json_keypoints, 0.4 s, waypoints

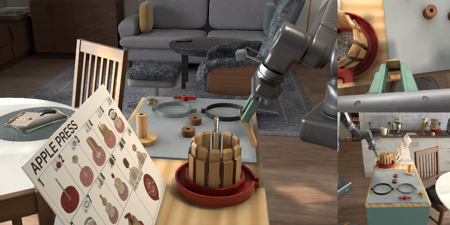R 199 469 153, 42 4 -91, 45 -88 17, 23. Base. Camera -258 1418 561, 56 -74 -36, -80 -60 -1
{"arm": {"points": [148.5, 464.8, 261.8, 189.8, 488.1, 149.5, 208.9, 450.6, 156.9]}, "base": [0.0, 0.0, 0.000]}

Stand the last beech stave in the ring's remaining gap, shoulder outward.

{"arm": {"points": [53.9, 522.6, 249.4, 124.6, 570.6, 164.6, 134.0, 552.9, 164.8]}, "base": [0.0, -0.2, 0.000]}
